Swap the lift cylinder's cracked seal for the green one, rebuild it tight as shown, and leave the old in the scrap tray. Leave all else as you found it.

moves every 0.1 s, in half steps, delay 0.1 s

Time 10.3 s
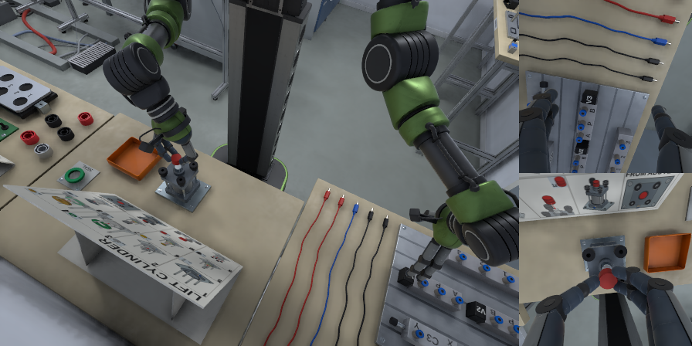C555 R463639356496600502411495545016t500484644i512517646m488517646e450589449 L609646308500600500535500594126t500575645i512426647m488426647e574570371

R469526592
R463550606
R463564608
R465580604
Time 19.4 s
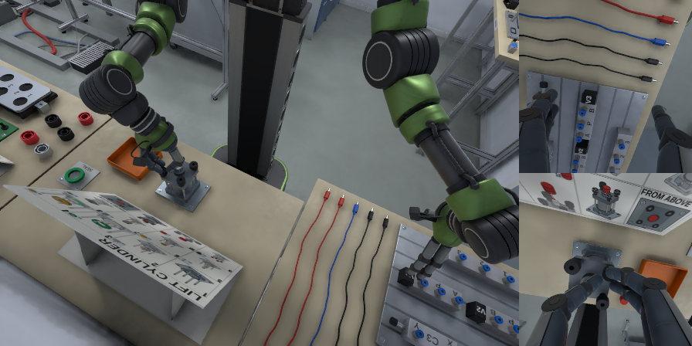C555 R454647353498600500400498505005t500488645i512508644m488512647e447587439 L609646309500600500535500594126t500575645i512426647m488426647e574570371

R504482490500514496500i500507505
R504476490500594498500i500509505m500497499
R504480494500634498500i500509504m500495498
R502488504500646498500i500501500
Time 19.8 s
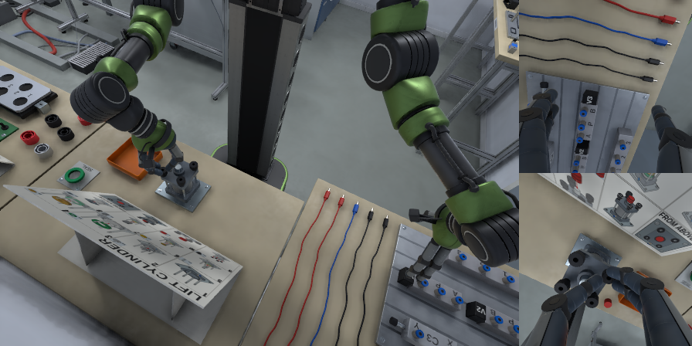C555 R454646351499600500400499492008t500488645i512512648m488514648e447586436 L609646308500600500535500594126t500575645i512426647m488426647e574570371

R500494506498648498500i500498498m500499500
R498500504496646500500i500497498
R496506500496642500500m500501500
R498514498
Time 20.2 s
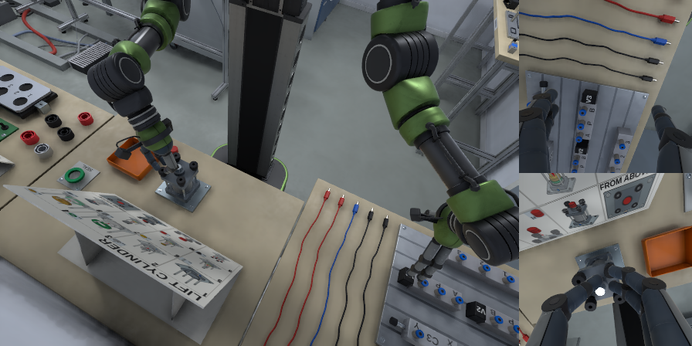C555 R455645351500600502429499571007t500488645i512512647m488511647e449589449 L609646309500600500535500594126t500575645i512426647m488426647e574571371

R500520498496506500500
R502522502498426500500
R500516504498378500500
R500514504498358500500
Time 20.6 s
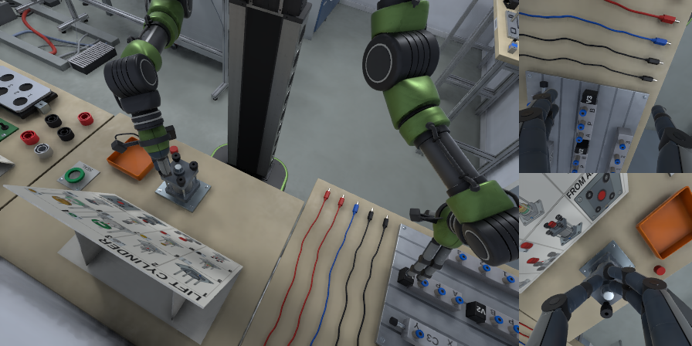C555 R455647351500600501446499584007t500488645i512512646m488512646e449590452 L609646308500600500535500594126t500575645i512426647m488426647e574570371

R500512500498350498500
R500510498500348496500
R498510498502348496500i500502503m500499500
R500504496502376496500i500503504
